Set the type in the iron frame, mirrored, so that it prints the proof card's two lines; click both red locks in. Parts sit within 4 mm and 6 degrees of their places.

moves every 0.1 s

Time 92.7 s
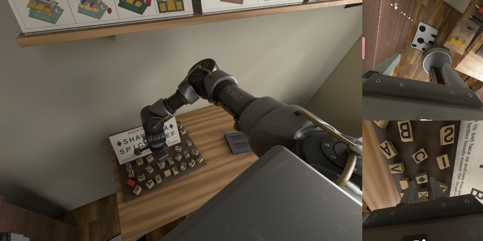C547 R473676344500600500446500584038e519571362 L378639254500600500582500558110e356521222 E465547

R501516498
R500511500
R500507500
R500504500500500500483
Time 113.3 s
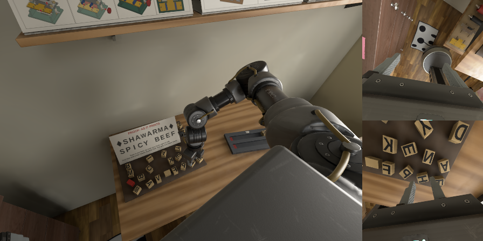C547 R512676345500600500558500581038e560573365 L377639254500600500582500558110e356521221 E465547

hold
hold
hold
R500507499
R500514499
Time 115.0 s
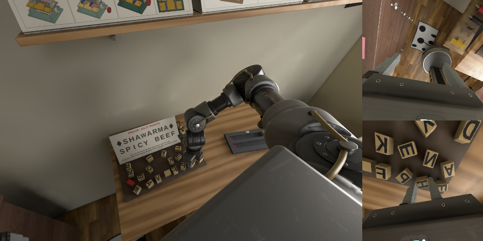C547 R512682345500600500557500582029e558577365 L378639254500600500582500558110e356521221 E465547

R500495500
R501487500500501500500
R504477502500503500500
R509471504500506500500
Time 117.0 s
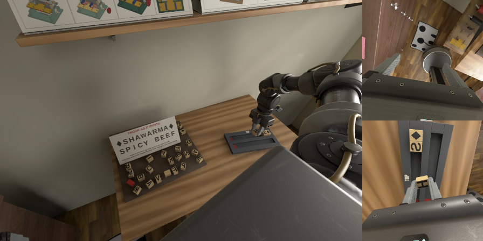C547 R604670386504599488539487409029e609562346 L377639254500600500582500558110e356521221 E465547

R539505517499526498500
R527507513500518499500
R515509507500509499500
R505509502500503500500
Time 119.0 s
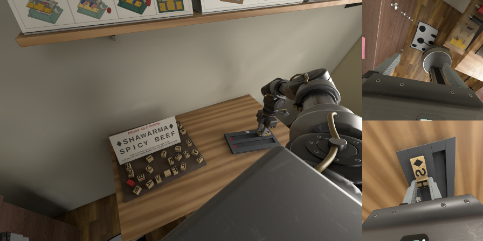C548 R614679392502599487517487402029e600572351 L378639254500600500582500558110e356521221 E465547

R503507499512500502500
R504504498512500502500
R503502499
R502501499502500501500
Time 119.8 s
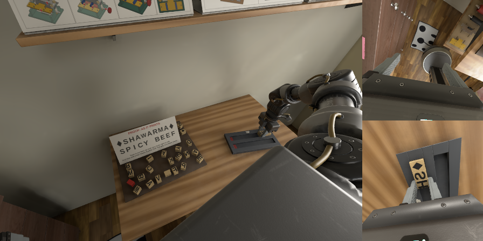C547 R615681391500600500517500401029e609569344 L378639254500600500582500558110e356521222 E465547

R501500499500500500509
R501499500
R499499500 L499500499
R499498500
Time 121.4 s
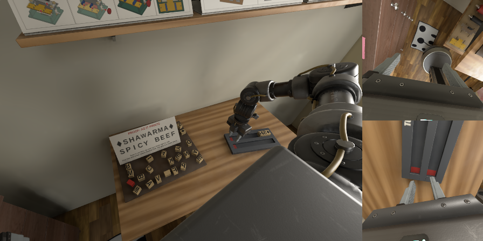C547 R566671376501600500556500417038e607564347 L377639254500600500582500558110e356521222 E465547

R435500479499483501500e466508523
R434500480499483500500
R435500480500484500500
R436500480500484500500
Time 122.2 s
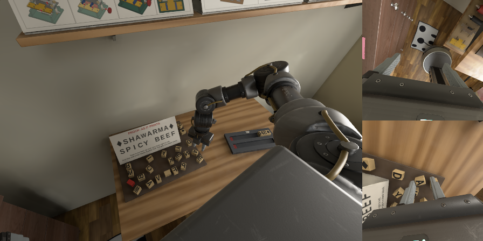C547 R520673362501600500584500446038e573572363 L378639254500600500582500558110e356521222 E465547

R484510494499496501500
R494509498 L501499500
R500506500
hold
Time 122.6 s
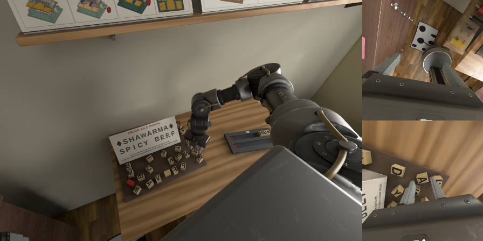C547 R517676361500600499586500448038e569574364 L377639254500600500582500558110e356521221 E465547

hold
R500500500
hold
hold
hold
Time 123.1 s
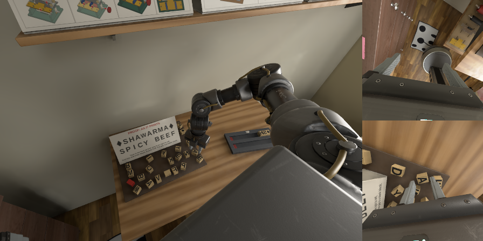C547 R517676361500600499586500448038e569574364 L378639254500600500582500558110e356521221 E465547

R500507499500498500500
R499514499501497500500
R499516499
R499512500500499500500
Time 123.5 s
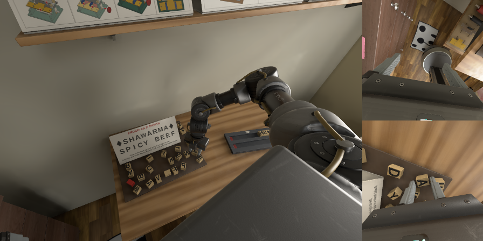C547 R517681361500600500587500451038e568577363 L378639254500600500582500558110e356521221 E465547

R501507500
R500503500500500500483
R500501500
R500501500
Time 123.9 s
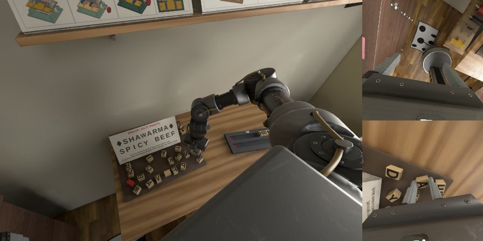C547 R517682361500600500587500451029e567578363 L378639254500600500582500558110e356521221 E465547

hold
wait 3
R500494500
R501487500
R503477501500497500500
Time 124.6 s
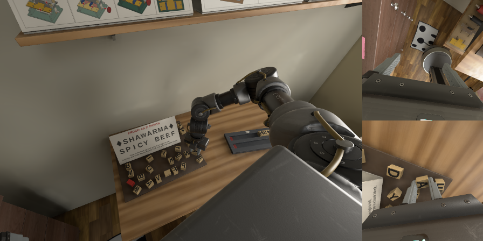C548 R517680361500600500587500451029e568577363 L378639254500600500582500558110e356521221 E465547

R509472503500493500500
R524474507500483501500
R541481513501472502500
R555490517501463502500e553480484
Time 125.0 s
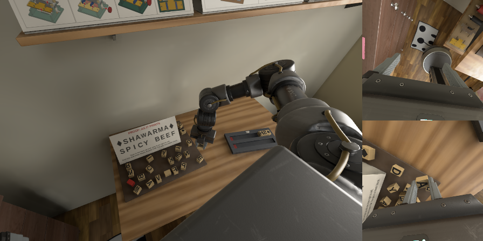C547 R526670364499600500596501471029e580569362 L378639254500600500582500558110e356521221 E465547

R562496519500457503500
R563500520500455503500
R564501520500455503500
R563500520500455503500
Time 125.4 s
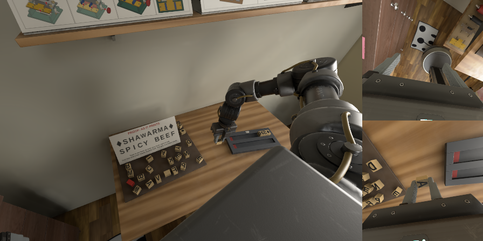C547 R551669372495600498595505532029e599564353 L377639254500600500582500558110e356521221 E465547

R564499520499454502500
R564500520499454502500
R564500520498455502500
R564500520498454501500
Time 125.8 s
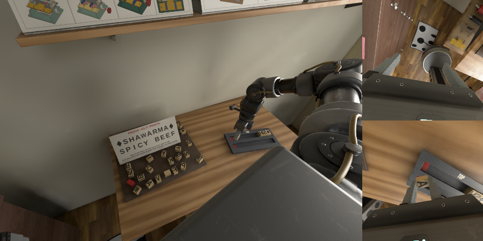C547 R577669380494600492557510582029e609562346 L377639254500600500582500558110e356521221 E465547

R562500520498455500500e497497502
R557501518498459500500e491498507
R550502517498464500500
R539505513499471499500
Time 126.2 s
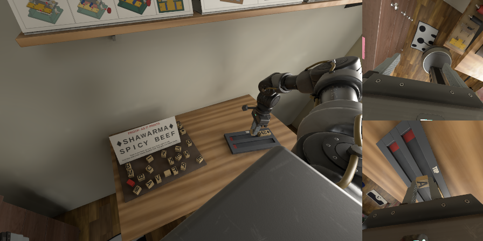C547 R599669386498599487509513599029e606561348 L378639254500600500582500558110e356521221 E465547

R528508509500479499500
R515509504500488500500
R506509501
R500506500
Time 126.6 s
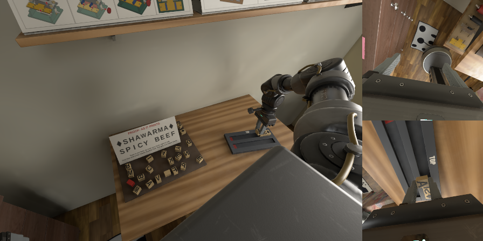C547 R609673390502599486483514598029e603564350 L378639254500600500582500558110e356521221 E465547

R499503500
hold
hold
hold
R501506500
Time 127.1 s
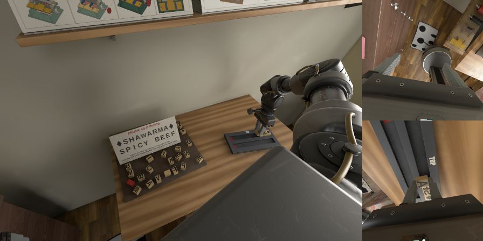C547 R609674390502599486484514598029e603565350 L378639254500600500582500558110e356521221 E465547

R501513501
R500513503
R499510506501500500500
R501507503506500501500
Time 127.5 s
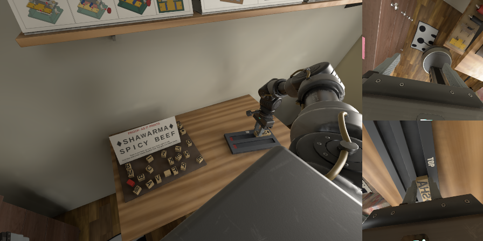C548 R609678390502599486484514598029e600568352 L378639254500600500582500558110e356521221 E465547

R503506499512500501500
R504504499512500502500
R503503499
R501502500502500501500
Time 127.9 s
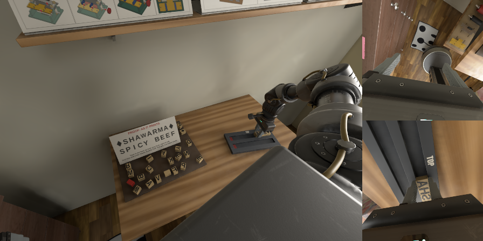C547 R609681391500600500483500599029e607566347 L377639254500600500582500558110e355521222 E465547

R501501500
hold
hold
R501500500500500500510
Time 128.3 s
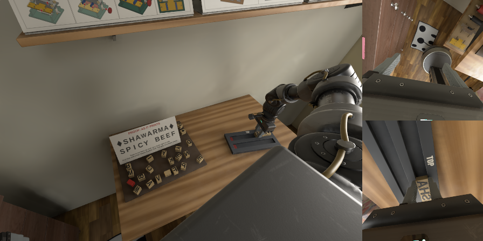C547 R610680391500600500483500599029e609566346 L378639254500600500582500558110e356521222 E465547

R501500500500500500509
hold
R501498500
R501493500
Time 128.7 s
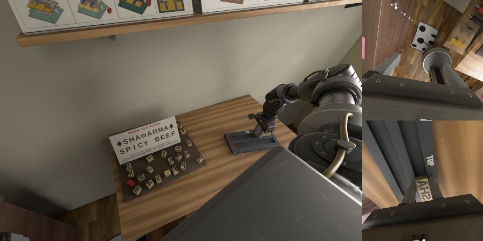C547 R610680391500600500483500599033e609566346 L378639254500600500582500558110e356521221 E465547

R499488499
R491482495500501500500
R481479491500502500500
R464483483500504500500
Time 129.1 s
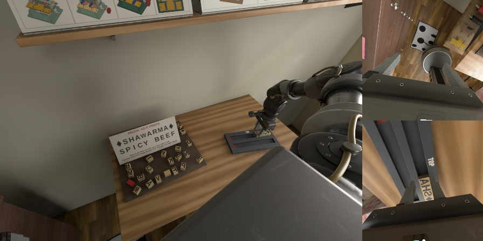C548 R606674389500600500485500599038e612562343 L377639254500600500582500558110e356521221 E465547

R450490476499506500500
R441496471499507500500
R437499470500507500500
R437500469500507500500
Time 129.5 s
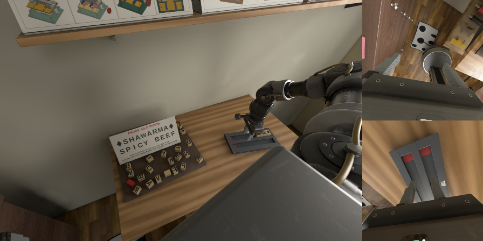C547 R584671378500600500494500600038e613561342 L378639254500600500582500558110e356521222 E465547

R436500469499507500500e479504518
R437500469499508500500e473504522
R436500469500508500500e468506524
R437500470500508500500e462509525
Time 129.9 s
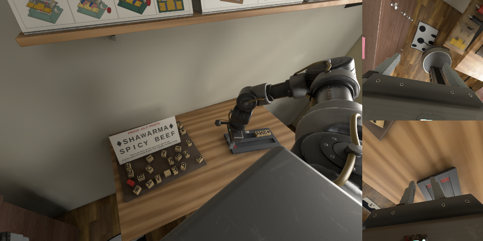C547 R559671366501600500505500600038e603562350 L378639254500600500582500558110e356521221 E465547

R436500469499507501500e454508527
R437500469499507501500e449509526
R437499469500507500500
R438500469500508500500
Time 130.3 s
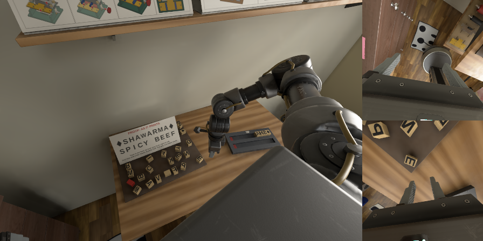C547 R533671353500600500515500599038e582567361 L378639254500600500582500558110e356521221 E465547

R437500469500508500500
R437500469499508500500
R436499469499507500500
R437500469500507500500e424509501
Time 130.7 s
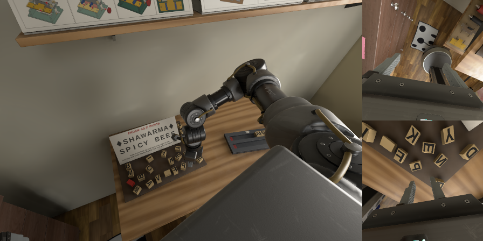C547 R510671342500600500524500597038e554572366 L378639254500600500582500558110e356521221 E465547

R437500469500508500500e424507495
R437500469500508500500e426507489
R437499469500508500500
R437499469500507500500
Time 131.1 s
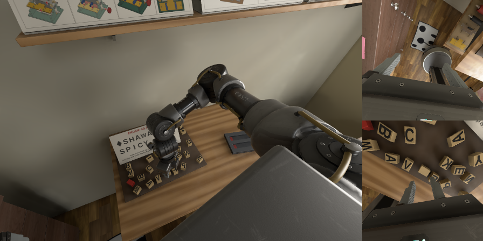C547 R484671329500600500534500594038e523576362 L378639254500600500582500558110e356521221 E465547

R438500470500507500500
R442501472500507500500
R448502474500506501500e449499472
R459504479500505501500e459493476
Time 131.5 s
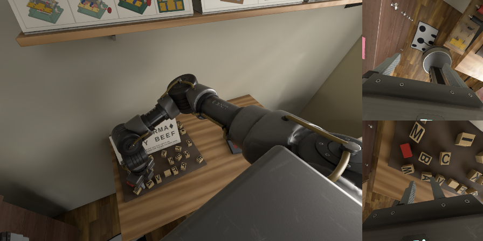C547 R457672316501600499545500590038e500577351 L378639254500600500582500558110e356521222 E465547

R470507486e470497480
R484509493500502500500e486505488
R495510497e495507494
R500507500
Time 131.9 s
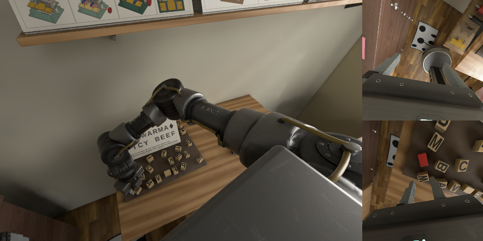C547 R449675312501600500548500588038e492578345 L378639254500600500582500558110e356521222 E465547

hold
hold
hold
hold
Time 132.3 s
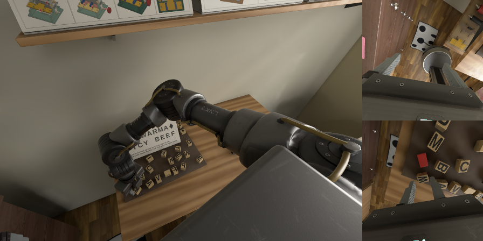C547 R449676312500600500548500588038e491578345 L378639254500600500582500558110e356521221 E465547

hold
hold
hold
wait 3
R501507501500498500500
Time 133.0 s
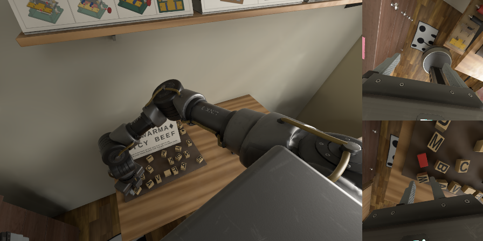C547 R449676312500600500547500588038e491578345 L378639254500600500582500558110e356521221 E465547

R501514501500497500500
R501516500
R500512500
R501507500
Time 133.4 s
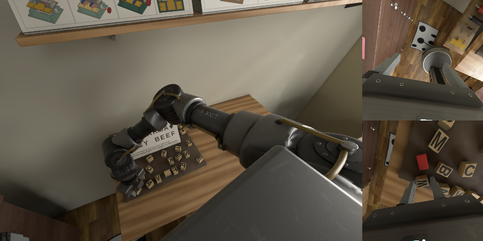C547 R449682313500600500545500589038e492582344 L378639254500600500582500558110e356521221 E465547

R500503500500500501483
R500502500
R500502500500500500500
hold
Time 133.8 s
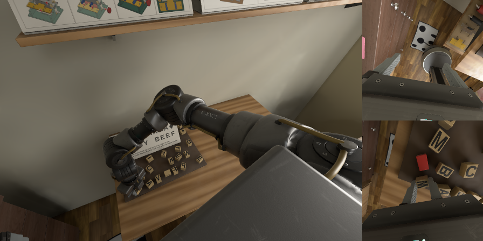C547 R449682313500600500545500589029e492582344 L378639254500600500582500558110e356521221 E465547

hold
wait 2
R501494500
R501486500
R504476502500502500500
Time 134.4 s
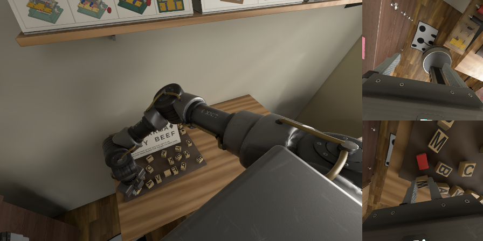C547 R449681313500600500545500589029e492581344 L378639254500600500582500558110e356521221 E465547

R510471505501505500500
R526475512501512499500
R542482521501519499500
R555491527500525499500
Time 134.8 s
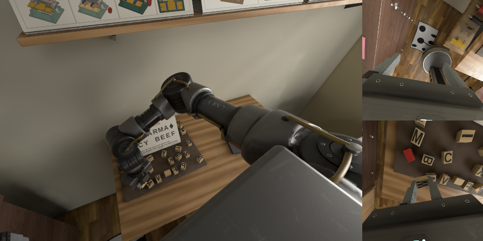C547 R459670318500600501559499581029e501575353 L378639254500600500582500558110e356521222 E465547

R560497530500527499500e555497528
R563501531501528498500e558497525
R562500531501529498500e561496521
R561500530501529498500
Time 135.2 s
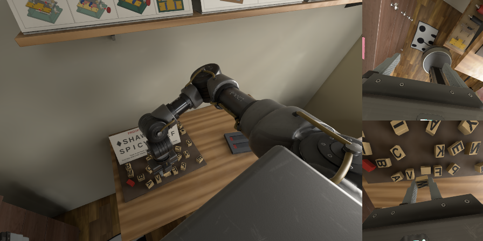C548 R483669330502600502585497552029e524574363 L377639254500600500582500558110e356521221 E465547

R562500531500529498500
R563500531500529498500
R562500531500529498500
R562500530500529498500
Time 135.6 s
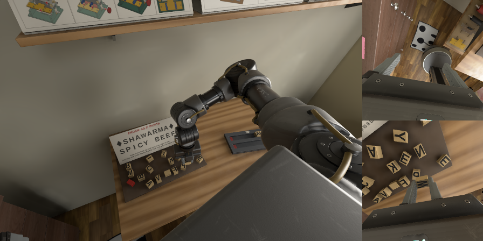C548 R509669342505600500599495513029e553572366 L377639254500600500582500558110e356521221 E465547

R562500530500529498500e565489492
R562500530500528498500e564487488
R562500531500528498500e561488484
R562500531500529498500e558491480
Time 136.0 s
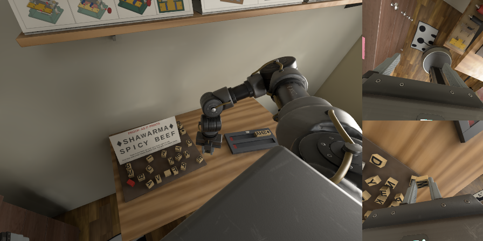C547 R534669355507600497596492473029e580568362 L378639254500600500582500558110e356521221 E465547

R561500531500529498500e551490479
R563500531500529498500e546489478
R562500531499529498500
R562499531499529499500
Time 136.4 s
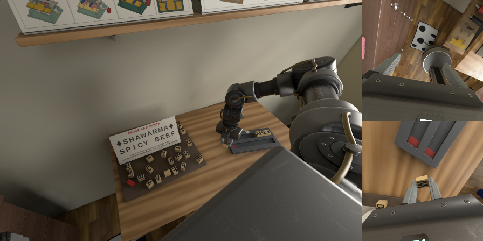C547 R560669367508599493577490437029e599564353 L377639254500600500582500558110e356521221 E465547

R561500531499529499500
R562500530499528499500
R561500530499528498500
R557501529499526499500
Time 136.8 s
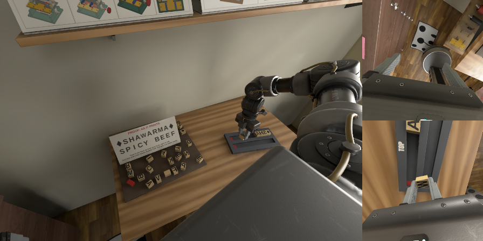C547 R585669380505599489545487412029e607563347 L377639254500600500582500558110e356521221 E465547

R550502525499523499500
R539505519500518499500
R527507514500513499500
R515509508500507499500
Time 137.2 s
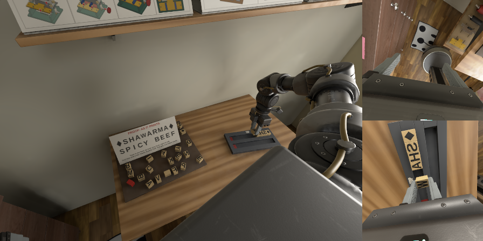C547 R602671388502599486519486403029e605565348 L377639254500600500582500558110e356521221 E465547

R505509503
R501506500
R500503499
hold
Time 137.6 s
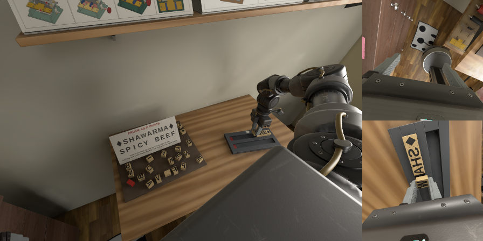C547 R603674389503599486517486402029e604567349 L378639254500600500582500558110e356521221 E465547

hold
hold
R500507500500501500500
R500513501
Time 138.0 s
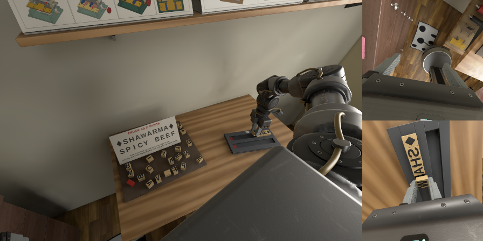C547 R603676389503599486516486402029e604568349 L378639254500600500582500558110e356521222 E465547

R499513503e490507506
R500509505501500500500e493503503
R501507504507499501500
R503507499512500502500
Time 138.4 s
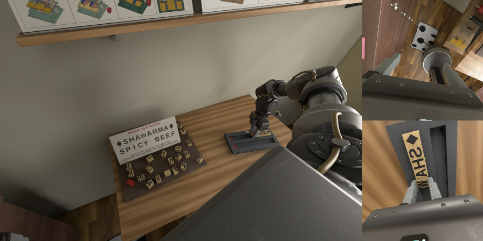C548 R604680390502600491517491402029e602570350 L378639254500600500582500558110e356521221 E465547

R503504499512500503500
R503503499506500502500
hold
R501501501501500500500
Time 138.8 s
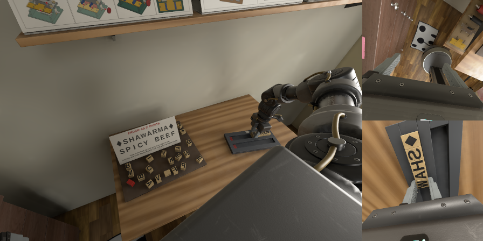C547 R604681390500600500517500401029e609568345 L378639254500600500582500558110e356521221 E465547

hold
R502500499
L501499500
R502500500499500500510
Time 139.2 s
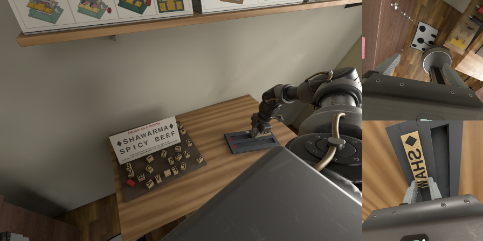C547 R604681390499600501517501401029e609568345 L377639254500600500582500558110e356521222 E465547

R501500500499500499509
R501499500
hold
R500498500 L500500499
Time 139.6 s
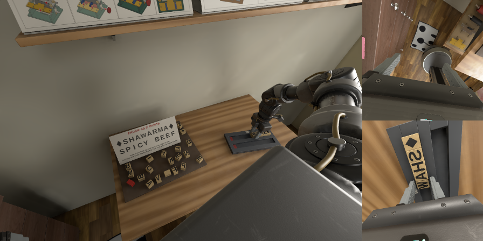C547 R605680390500600500517500401038e609568345 L377639254500600500582500558110e356521221 E465547

R499493500
R498488500
R491482498500501500500
R481479495
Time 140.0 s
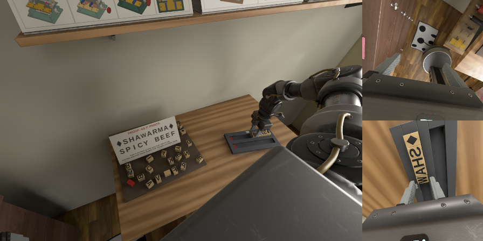C548 R602675389500600500516500401038e611565344 L377639254500600500582500558110e356521221 E465547

R464483491500502500500
R449490487500503500500
R437495485500504500500
R434498485500504500500
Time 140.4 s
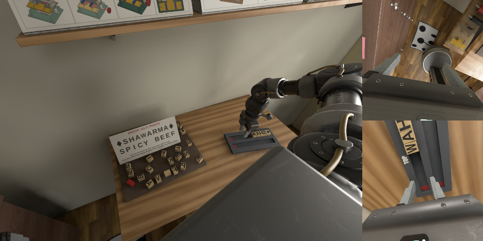C547 R584671385500600500513500401038e610564345 L377639254500600500582500558110e356521222 E465547

R433500485499504500500e475505519
R433501484499504501500e471506521
R433500484500504501500e465507523
R433500483500504500500e462510522
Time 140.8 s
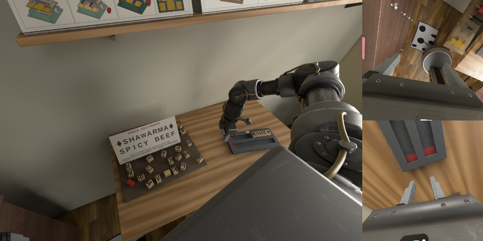C547 R553671378500600501506501400038e599566352 L377639254500600500582500558110e356521221 E465547

R433499484500504500500
R433500484499504500500
R433500484499504500500
R433500484500504500500
